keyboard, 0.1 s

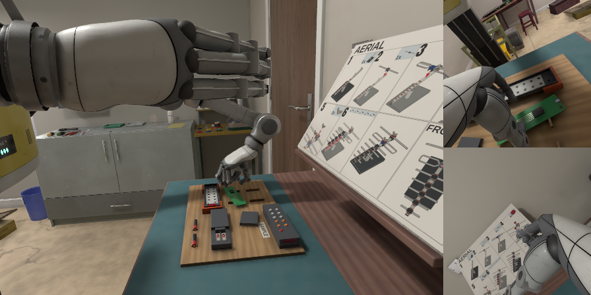R -14 -15 305, 49 14 86, 87 -1 -49, 104, tips 9 -10 133, 25 112 135, 7 113 135, -11 113 131. L 20 350 822, -4 99 12, 96 0 27, 23, tips 15 -23 122, 17 -78 123, 7 -46 80, -11 -44 71. Base. Camera 410, -2 25 97, 100 6 0

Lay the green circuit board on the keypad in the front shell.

L> x1
